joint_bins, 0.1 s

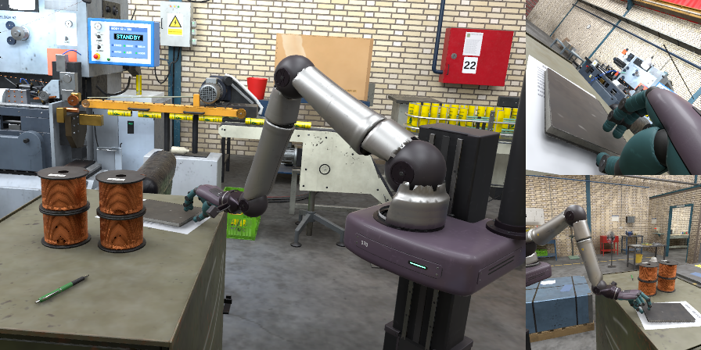R joints 84 64 0 97 -1 -59 -2, 138 -645 1071, 5 -65 -76, 12 -75 65, 25, tips 15 27 125, 24 67 126, 6 67 126, -10 41 63, -21 39 58. Torso joints 922. Camera 932 505 1564, -65 -71 -26, -74 67 6

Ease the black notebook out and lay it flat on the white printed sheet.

129 124 128 133 127 124 129 114 128 123 128 128 132 128 129 131 128 128 128 129 128 128 128 128
